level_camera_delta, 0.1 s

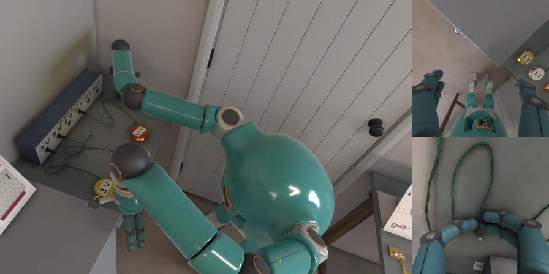R -182 986 1051, 1 100 1, 1 1 -100, 9, tips 0 -13 130, 12 12 131, -12 13 131. L -40 713 330, 0 100 0, -39 0 92, 126, tips 0 75 145, 12 -74 147, -12 -74 147. Base. Camera 986, 16 75 65, 98 -21 0

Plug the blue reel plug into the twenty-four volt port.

R500502500500500500499t500499500i500497500m500499500 L500500500 B500500500
